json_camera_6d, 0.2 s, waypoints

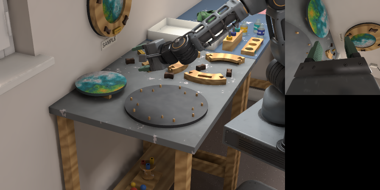R -6 -130 1458, -75 7 66, -30 -93 -23, 64. Base. Camera 749, -1 -88 -47
{"arm": {"position": [-0.006, -0.130, 1.458], "rotation": [-0.594, 0.372, -0.713, -0.299, -0.925, -0.233], "gripper": 0.064}, "base": [0.000, 0.000, 0.000]}

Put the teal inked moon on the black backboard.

{"arm": {"position": [-0.017, -0.135, 1.462], "rotation": [-0.594, 0.372, -0.713, -0.299, -0.925, -0.233], "gripper": 0.064}, "base": [0.000, 0.000, 0.000]}
